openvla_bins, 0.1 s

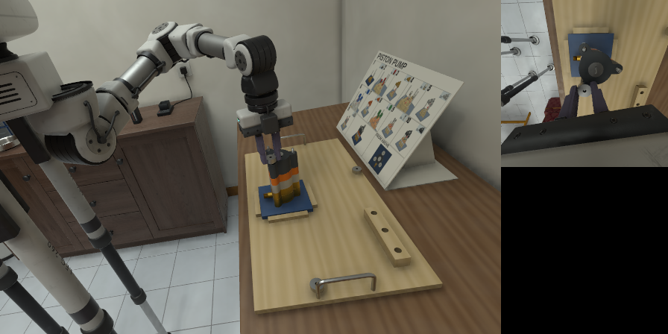R 47 -25 656, 17 84 52, 95 -27 14, 23. Base. Camera 504, -17 -84 -52

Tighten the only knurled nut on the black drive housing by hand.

128 128 128 133 151 142 1 128 128 128
